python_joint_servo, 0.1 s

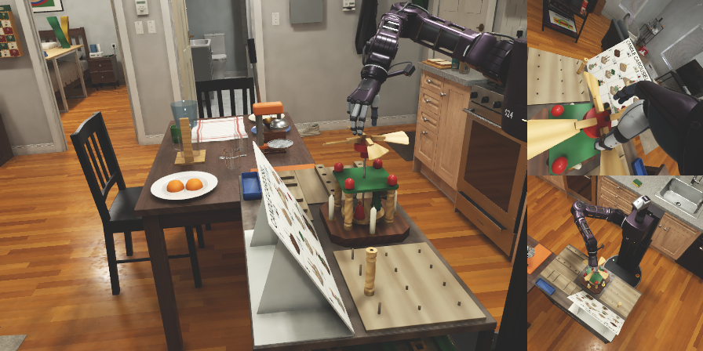R joints 122 49 -118 120 89 -44 29, 464 -83 286, 0 0 -100, 71 70 0, 74, tips 13 -4 105, 20 83 106, 5 83 105, -8 34 56, -18 33 50. Torso joints 757. Base. Camera 800 914 617, -6 -91 -40, -99 9 -5
arm.servo_j([2.122, 0.849, -2.057, 2.090, 1.555, -0.762, 0.499])
arm.gripper.move(0.074)
arm.move_thumb(0.013, -0.004, 0.105)
arm.move_index(0.020, 0.083, 0.106)
arm.move_middle(0.005, 0.083, 0.105)
arm.move_ring(-0.008, 0.034, 0.056)
arm.move_little(-0.018, 0.033, 0.050)
torso.move(0.757)
base.move(0.000, 0.000, 0.000)

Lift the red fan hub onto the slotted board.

arm.servo_j([2.094, 0.842, -2.098, 2.105, 1.476, -0.717, 0.547])
arm.gripper.move(0.075)
arm.move_index(0.020, 0.083, 0.105)
